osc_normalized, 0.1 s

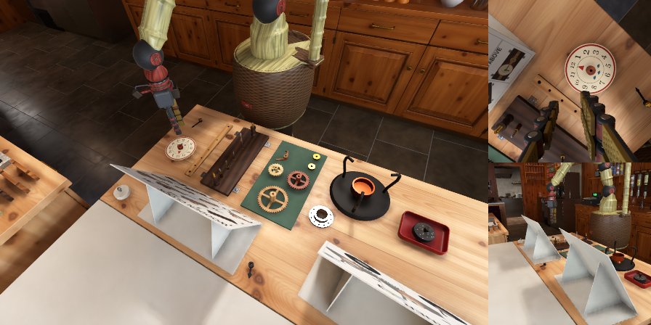R 569 -2 187, 0 1 -100, -57 -82 0, 32. Base. Camera 862 683 810, -41 -47 -78, -68 73 -8

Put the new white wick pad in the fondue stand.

[0.002, 0.000, -0.001, 0.000, 0.000, 0.000, 0.52, 0.036, -0.083, 0.001]
